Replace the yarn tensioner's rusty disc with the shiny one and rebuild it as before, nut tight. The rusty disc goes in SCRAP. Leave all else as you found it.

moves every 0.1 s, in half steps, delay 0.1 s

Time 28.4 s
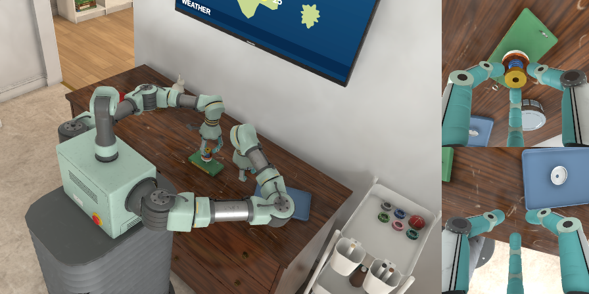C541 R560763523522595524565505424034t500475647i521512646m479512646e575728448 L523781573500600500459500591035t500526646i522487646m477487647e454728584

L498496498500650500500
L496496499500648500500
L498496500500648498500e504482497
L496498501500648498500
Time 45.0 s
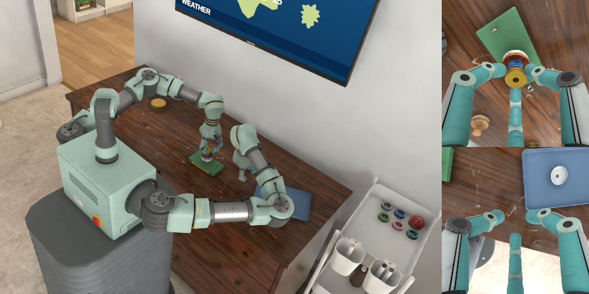C541 R560763523522595524565505424034t500475647i521512646m479512646e575729448 L523781573500600500439500420028t500522646i519489646m480489646e454709581

L496498501500478498500t500501500i496502500m500499500
L496498501500432500500t500498499i499501499m502501499
L496498501500388500500t500493498i494503497m507504497
L498498498500362500500t500490496i490504495m510507495
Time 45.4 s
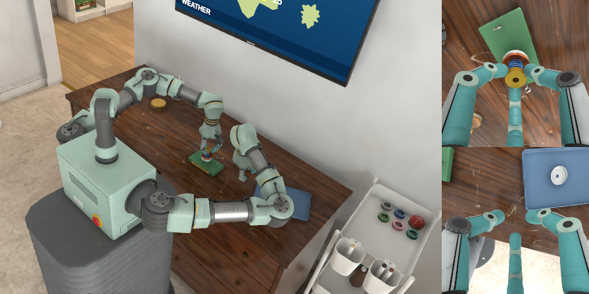C541 R560763523522595524565505424034t500475647i521512646m479512646e575729448 L523781573500600500455500411026t500521647i518491647m481489647e454709581

L498496498500354500500t500491497
L498496498500352500500t500492497
L498496500500352500500
L496496501500350500500
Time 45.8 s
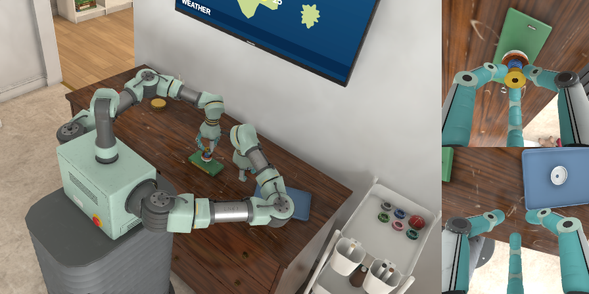C541 R560763523522595524565505424034t500475647i521512646m479512646e575729448 L523781572500600500533500406024t500519646i517490646m482489646e454710582

L496496499500350498500
L496496499500350498500
L496496499500352500500e503524504
L498496498500352500500
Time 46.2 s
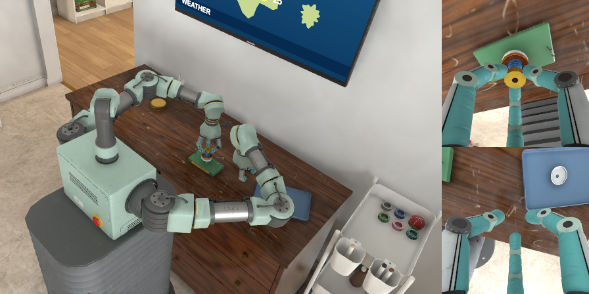C541 R560763523522595524565505424034t500475647i521512646m479512646e575729448 L523781573500600500592500461024t500520646i518490646m482489646e453712582

L498496498500352500500i489505495m509508496
L498496498500350500500t500491496i487505494m510509495
L498496498500350500500t500490496i486506494m511510494
L498496498500350500500t500489495i485506493m512510493
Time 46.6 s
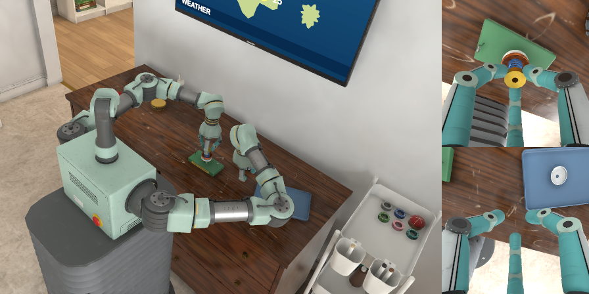C541 R560763523522595524565505424034t500475647i521512646m479512646e575729448 L523781573500600500591500541024t500520646i518490646m482489646e453716583

L497496496500352500500
L497496496500352500500
L497496496500352500500i486507493
L500496498500350500500
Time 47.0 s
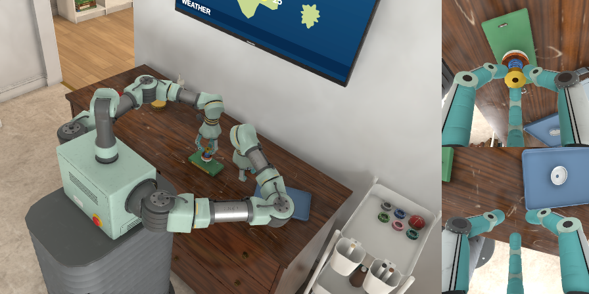C541 R560763523522595524565505424034t500475647i521512646m479512646e575729448 L523781573500600500531500595024t500519646i517490646m482490646e453719584

L500496498500350500500e504532499
L500496498500350500500
L500496498500352500500
L500496498500352500500
